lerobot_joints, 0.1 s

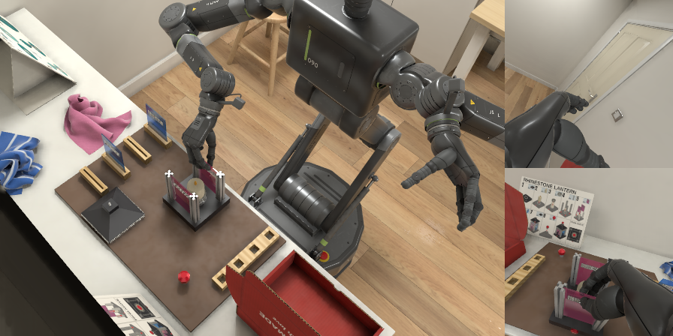R joints 47 48 -62 130 27 -69 86, 420 -83 953, 11 43 -89, 99 -5 9, 0, tips 15 40 124, 25 54 125, 7 54 126, -10 40 59, -21 37 58. L joints 22 99 23 136 46 -101 155, 365 460 1373, 98 11 -19, 12 -99 4, 96, tips 15 12 123, 21 -106 124, 4 -106 125, -13 -107 122, -28 -104 102. Torso joints 332. Base. Camera 969 537 2205, -42 -35 -84, -70 71 5
{"right_j1.pos": 46.5, "right_j2.pos": 47.8, "right_j3.pos": -62.0, "right_j4.pos": 130.2, "right_j5.pos": 26.7, "right_j6.pos": -69.0, "right_j7.pos": 86.2, "right_grip.pos": 0, "right_thumb_x.pos": 15.4, "right_thumb_y.pos": 40.4, "right_thumb_z.pos": 123.9, "right_index_x.pos": 24.5, "right_index_y.pos": 53.5, "right_index_z.pos": 124.7, "right_middle_x.pos": 7.1, "right_middle_y.pos": 53.9, "right_middle_z.pos": 125.8, "right_ring_x.pos": -9.9, "right_ring_y.pos": 40.0, "right_ring_z.pos": 59.1, "right_little_x.pos": -20.7, "right_little_y.pos": 37.1, "right_little_z.pos": 57.7, "left_j1.pos": 21.8, "left_j2.pos": 99.1, "left_j3.pos": 22.8, "left_j4.pos": 135.5, "left_j5.pos": 46.1, "left_j6.pos": -101.2, "left_j7.pos": 154.6, "left_grip.pos": 100, "left_thumb_x.pos": 15.0, "left_thumb_y.pos": 12.0, "left_thumb_z.pos": 123.1, "left_index_x.pos": 21.1, "left_index_y.pos": -105.7, "left_index_z.pos": 124.2, "left_middle_x.pos": 4.0, "left_middle_y.pos": -106.2, "left_middle_z.pos": 125.3, "left_ring_x.pos": -12.6, "left_ring_y.pos": -106.9, "left_ring_z.pos": 121.5, "left_little_x.pos": -28.1, "left_little_y.pos": -104.4, "left_little_z.pos": 102.2, "t1.pos": 331.9, "forward.pos": 0.0, "left.pos": 0.0, "turn_left.pos": 0.0}

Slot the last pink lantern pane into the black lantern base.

{"right_j1.pos": 46.6, "right_j2.pos": 47.8, "right_j3.pos": -62.0, "right_j4.pos": 130.2, "right_j5.pos": 26.8, "right_j6.pos": -69.1, "right_j7.pos": 86.2, "right_grip.pos": 0, "right_thumb_x.pos": 15.4, "right_thumb_y.pos": 39.8, "right_thumb_z.pos": 123.8, "right_index_x.pos": 24.5, "right_index_y.pos": 55.0, "right_index_z.pos": 124.8, "right_middle_x.pos": 7.2, "right_middle_y.pos": 55.3, "right_middle_z.pos": 125.8, "right_ring_x.pos": -10.1, "right_ring_y.pos": 40.2, "right_ring_z.pos": 58.6, "right_little_x.pos": -20.7, "right_little_y.pos": 38.3, "right_little_z.pos": 57.2, "left_j1.pos": 21.8, "left_j2.pos": 99.1, "left_j3.pos": 22.8, "left_j4.pos": 135.5, "left_j5.pos": 46.1, "left_j6.pos": -101.2, "left_j7.pos": 154.6, "left_grip.pos": 100, "left_thumb_x.pos": 15.0, "left_thumb_y.pos": 11.9, "left_thumb_z.pos": 123.1, "left_index_x.pos": 21.1, "left_index_y.pos": -105.6, "left_index_z.pos": 124.2, "left_middle_x.pos": 4.0, "left_middle_y.pos": -106.2, "left_middle_z.pos": 125.3, "left_ring_x.pos": -12.6, "left_ring_y.pos": -106.9, "left_ring_z.pos": 121.5, "left_little_x.pos": -28.2, "left_little_y.pos": -104.4, "left_little_z.pos": 102.2, "t1.pos": 331.9, "forward.pos": 0.0, "left.pos": 0.1, "turn_left.pos": 0.0}
